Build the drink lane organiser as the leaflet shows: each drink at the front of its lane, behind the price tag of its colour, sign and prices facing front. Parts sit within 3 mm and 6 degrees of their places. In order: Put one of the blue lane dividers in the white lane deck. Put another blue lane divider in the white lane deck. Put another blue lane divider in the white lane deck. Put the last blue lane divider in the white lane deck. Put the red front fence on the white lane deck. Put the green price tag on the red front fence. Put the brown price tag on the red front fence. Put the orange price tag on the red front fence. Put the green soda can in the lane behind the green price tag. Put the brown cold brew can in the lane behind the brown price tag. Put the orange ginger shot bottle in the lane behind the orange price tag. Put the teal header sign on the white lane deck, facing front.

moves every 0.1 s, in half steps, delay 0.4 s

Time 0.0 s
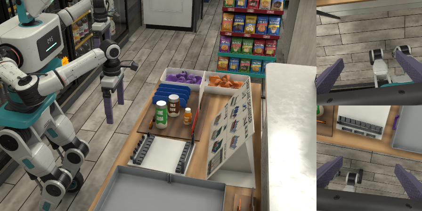C531 R458681538500600500480500402128e394635504 L431669653500600500481500402128e424612727

hold
B501500497
B504500488
B509500475
R500502497 B513500462
L503500497 B517499452
B520499443
R500500497 B522499436
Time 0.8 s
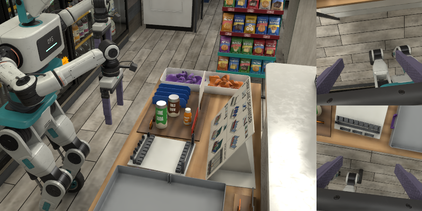C531 R457681536500600500478500403128e393635503 L433669650500600500478500402128e426612726

B524498430
L499500499 B526498426
B526498424
B526498425
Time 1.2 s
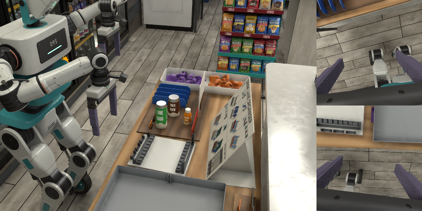C531 R449681516500600500463500407128e382635496 L444669633500600500463500407128e446612711

R499500501 B525498428
L500500500 B523499433
B520499440
B518499448
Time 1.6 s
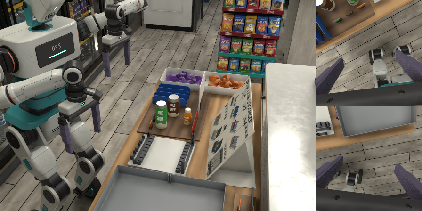C531 R432681491500600500443500418128e363635486 L454669606500600500443500418128e474612682

B515499458
R501500501 B510500469
L500500503 B506500481
hold
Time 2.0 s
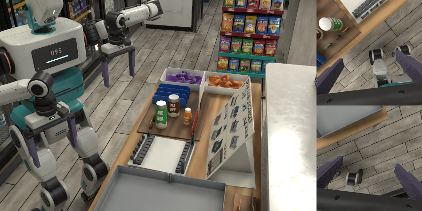C531 R413681473500600500427500431128e344635482 L458669582500600500428500431128e493612650

R501498501 L500500503
L501500501
hold
hold
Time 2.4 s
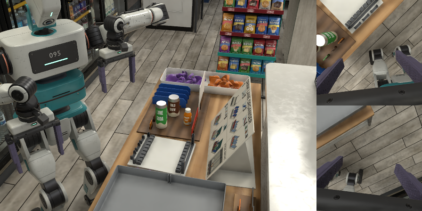C531 R405681467500600500422500437128e334635482 L458669572500600500422500437128e499612634

L501498501500500500493
L512488516500496500500
L524482536500490500480
L538506556500484500500
L550538570500480500476
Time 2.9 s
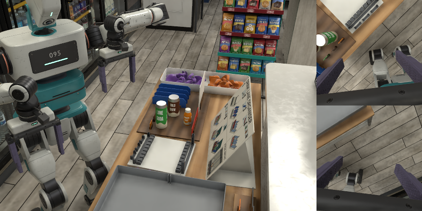C531 R405681467500600500422500437128e335635482 L458669572500600500422500437128e499612634

L554554577501480501500
L554554580503480500487
L553554578501478499500
L554554577501478499486
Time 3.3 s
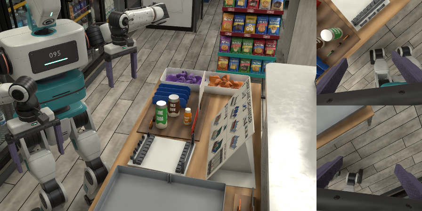C531 R405681467500600500422500437128e335635482 L463668579500600499427500432108e500615644

L556554578501478499500
L554554577501480499486
L554554577501480499500
L554554577501478499486e434544569
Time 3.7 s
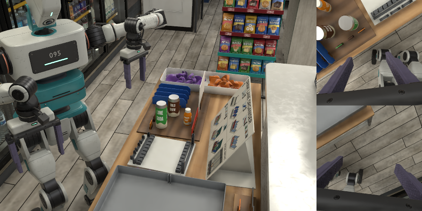C531 R405681467500600500422500437128e335635482 L475680596499600499439499421081e496629667

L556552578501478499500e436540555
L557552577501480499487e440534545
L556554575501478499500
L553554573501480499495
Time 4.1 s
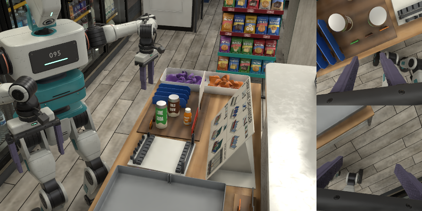C531 R405681467500600500422500437128e335635482 L488692613499600499453499412053e484641687

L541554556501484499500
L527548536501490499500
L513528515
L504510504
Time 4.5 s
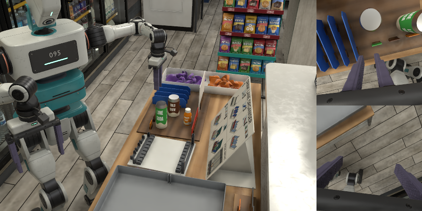C531 R405681467500600500422500437128e335635482 L500704630499600500468499405025e470648698

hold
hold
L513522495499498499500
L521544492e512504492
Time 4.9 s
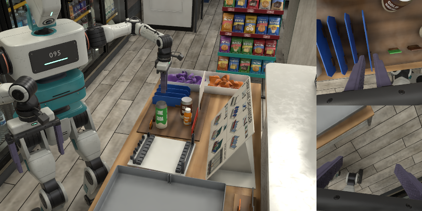C531 R405681467500600500422500437128e335635482 L506714639499600500476500403020e465649701

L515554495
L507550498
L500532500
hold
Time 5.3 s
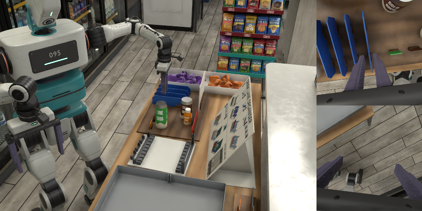C531 R405681467500600500422500437128e335635482 L507716639500600500476500403020e465648701

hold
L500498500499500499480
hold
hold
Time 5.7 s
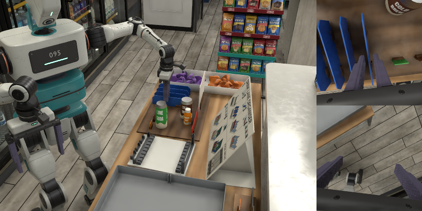C531 R405681467500600500422500437128e335635482 L509726638500600500476500403020e468648700

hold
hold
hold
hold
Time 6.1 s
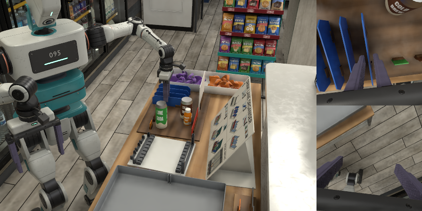C531 R405681467500600500422500437128e335635482 L509726638500600499476499403020e467648700

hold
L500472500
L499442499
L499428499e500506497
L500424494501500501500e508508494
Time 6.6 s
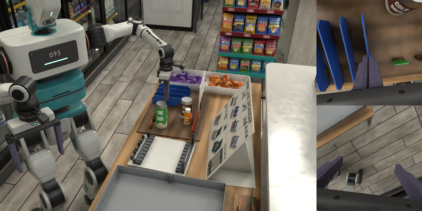C531 R405681467500600500422500437128e335635482 L509726638500600499476500403002e467648700

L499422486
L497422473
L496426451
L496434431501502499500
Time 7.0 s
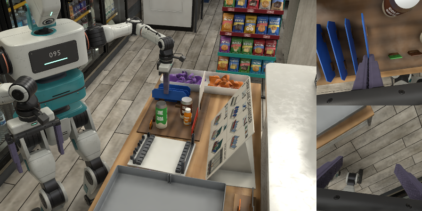C531 R405681467500600500422500437128e335635482 L509715638501600499476499403002e466649701

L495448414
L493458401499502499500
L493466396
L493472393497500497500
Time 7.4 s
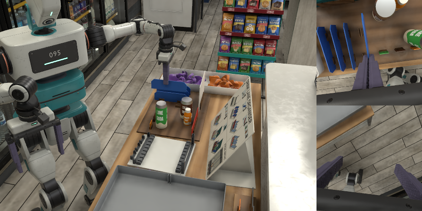C531 R405681467500600500422500437128e335635482 L508697630501600500476500403002e473647696

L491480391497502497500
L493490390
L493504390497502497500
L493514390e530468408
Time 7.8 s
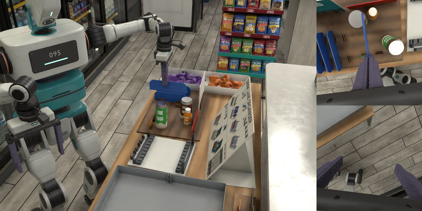C531 R405681467500600500422500437128e335635482 L507688608502600500475501403002e488638682

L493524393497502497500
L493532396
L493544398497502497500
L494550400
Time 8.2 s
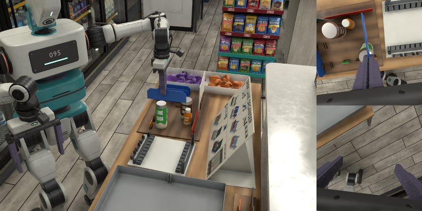C531 R405681467500600500422500437128e335635482 L504687584503600500474501404002e499630661

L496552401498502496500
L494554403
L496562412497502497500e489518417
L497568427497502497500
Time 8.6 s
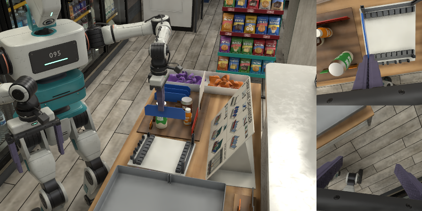C531 R405681467500600500422500437128e335635482 L502694560504600499473500404002e503626639

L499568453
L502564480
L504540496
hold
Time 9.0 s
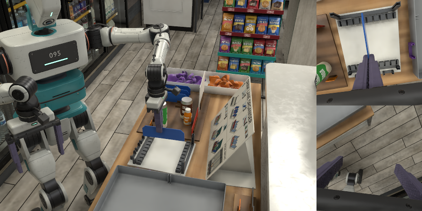C531 R405681467500600500422500437128e335635482 L500707540506600499472501404002e502630617

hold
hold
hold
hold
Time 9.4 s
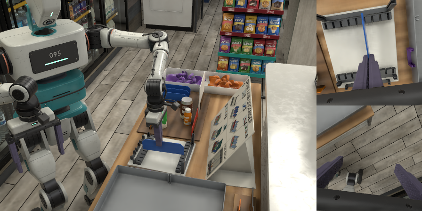C531 R405681467500600500422500437128e335635482 L500718535506600498471500404002e500636610

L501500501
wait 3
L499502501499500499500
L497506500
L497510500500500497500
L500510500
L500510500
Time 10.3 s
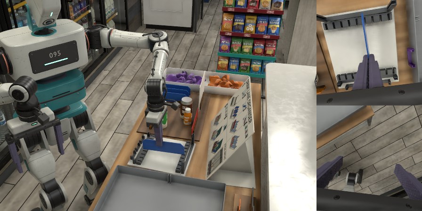C531 R405681467500600500422500437128e335635482 L500718536506600498471500404002e500636610

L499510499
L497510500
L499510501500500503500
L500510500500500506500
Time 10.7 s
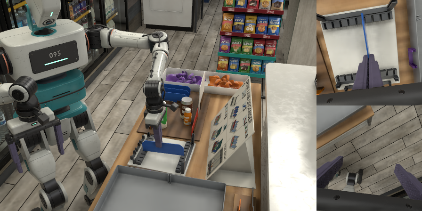C531 R405681467500600500422500437128e335635482 L500720536508600498471500404002e500636611

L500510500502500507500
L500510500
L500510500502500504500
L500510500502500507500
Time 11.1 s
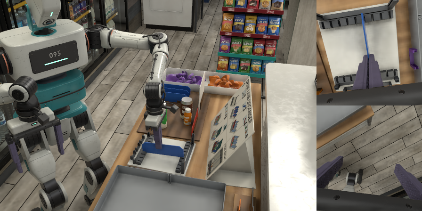C531 R405681467500600500422500437128e335635482 L500722536507600498472500404002e500638610

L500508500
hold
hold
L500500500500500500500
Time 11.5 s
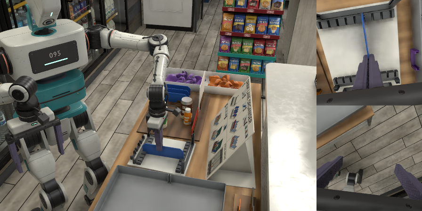C531 R405681467500600500422500437128e335635482 L500724536503600499471500404002e500639610

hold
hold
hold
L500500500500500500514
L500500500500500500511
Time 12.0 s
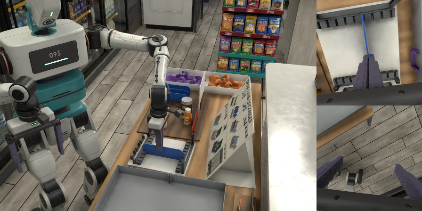C531 R405681467500600500422500437128e335635482 L500725535501600499471500404002e500640609

hold
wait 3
L500494500
L500470500
L503446508
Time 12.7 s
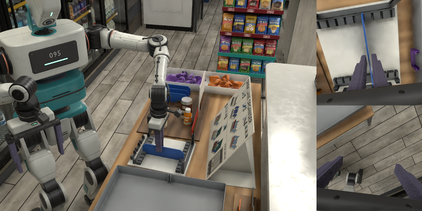C531 R405681467500600500422500437128e335635482 L500725536501600499471500404013e500640609

L511444535501500501500
L521456563501500501504
L530476582501498501500
L534492593e512494590
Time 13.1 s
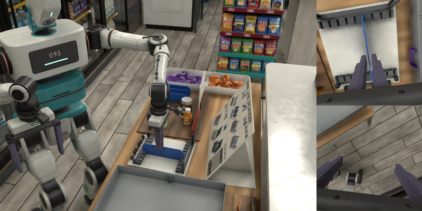C531 R405681467500600500422500437128e335635482 L500722536501600499471500404013e500639610

L535498598e507494590
L534498599e500496595
L531498599501498501500
L528496599
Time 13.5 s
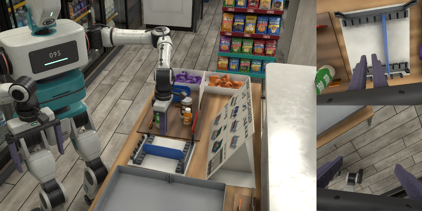C531 R405681467500600500422500437128e335635482 L506712550500600500472500404016e503635622

L524498601
L520498602
L514498603501498501500
L509498603501498501504
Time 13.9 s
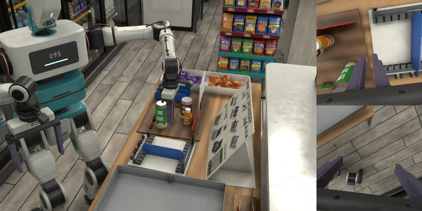C531 R405681467500600500422500437128e335636482 L512712569500600499473499404017e503635644

L502496605
L496496605501498499500
L492498604
L487498602501498501505
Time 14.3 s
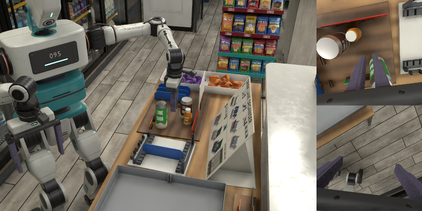C531 R405681467500600500422500437128e335636482 L517711592500600499474499404017e498637665

L485498603
L483498601
L483498601e422518559
L484502597501498501500e423522549
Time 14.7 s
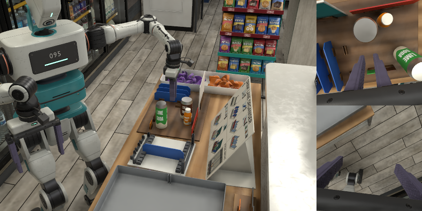C531 R405681467500600500422500437128e335636482 L517711618501600499475499403022e486640684

L488514573
L492524547503498500503
L495518523503500500500
hold
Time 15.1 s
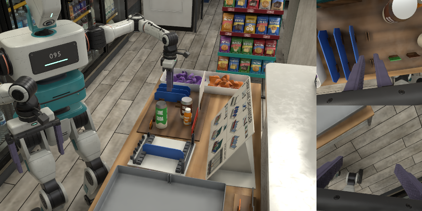C531 R405681467500600500422500437128e335636482 L513710641500600499475499403022e469644699

hold
L500500500500500500495
hold
hold
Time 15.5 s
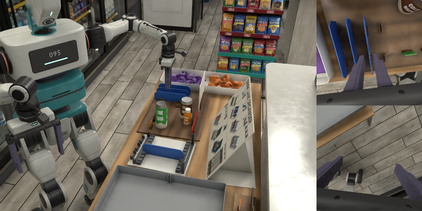C531 R405681467500600500422500437128e335635482 L512714649500600500476500403022e460645704

L500500500500500500505
hold
L501500499
hold
hold
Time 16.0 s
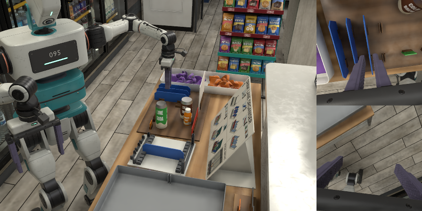C531 R405681467500600500422500437128e335635482 L512714649500600500476500403020e460645704

L500504500
L501526499
L501550499500498500500
L501556499
L500550500500500500500e506506497
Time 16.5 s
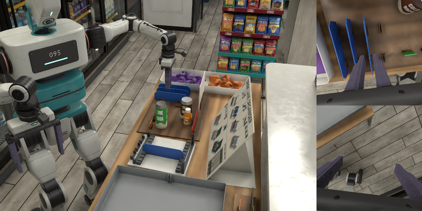C531 R405681467500600500422500437128e335635482 L512714649500600500476500403020e460645704

L500530500e506504497
Le500502500
hold
L500500500500500500480
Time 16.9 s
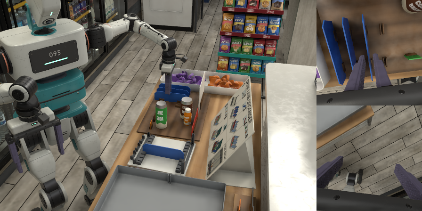C531 R405681467500600500422500437128e335635482 L512721649500600500477500403020e462645704

hold
hold
hold
hold
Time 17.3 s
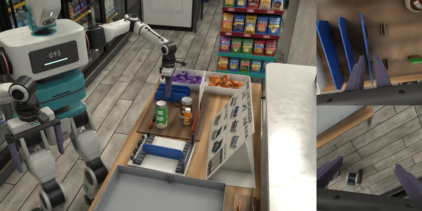C531 R405680467500600500422500437128e335635482 L512726649500600500476500403020e462645703

hold
L500472500
L500444497
L498430493
